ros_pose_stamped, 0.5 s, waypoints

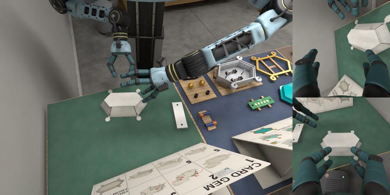R 282 -84 102, 70 6 -71, 9 -100 0, 44, tips 19 -30 132, 19 30 131, -19 31 132, -19 -31 131. L 405 -15 162, 8 -84 -53, -11 52 -84, 112, tips 19 65 131, 19 -65 131, -19 -65 131, -19 66 131. Base. Camera 778 33 654, -57 -1 -82, -4 100 2
right_pose: {position: {x: 0.2821, y: -0.0836, z: 0.1022}, orientation: {x: -0.923, y: -0.041, z: -0.382, w: 0.017}}
right_gripper: {position: 0.0441}
right_thumb: {thumb_x: 0.0186, thumb_y: -0.0304, thumb_z: 0.1315}
right_index: {index_x: 0.0186, index_y: 0.0299, index_z: 0.1311}
right_middle: {middle_x: -0.0186, middle_y: 0.0306, middle_z: 0.1316}
right_ring: {ring_x: -0.0186, ring_y: -0.0309, ring_z: 0.1314}
left_pose: {position: {x: 0.4047, y: -0.0148, z: 0.1616}, orientation: {x: -0.069, y: 0.873, z: -0.483, w: 0.008}}
left_gripper: {position: 0.1117}
left_thumb: {thumb_x: 0.0186, thumb_y: 0.0654, thumb_z: 0.1309}
left_index: {index_x: 0.0186, index_y: -0.0650, index_z: 0.1313}
left_middle: {middle_x: -0.0186, middle_y: -0.0653, middle_z: 0.1312}
left_ring: {ring_x: -0.0186, ring_y: 0.0656, ring_z: 0.1308}
base: {forward: 0.0000, left: 0.0000, turn_left: 0.000}

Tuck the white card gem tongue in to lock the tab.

finished: true
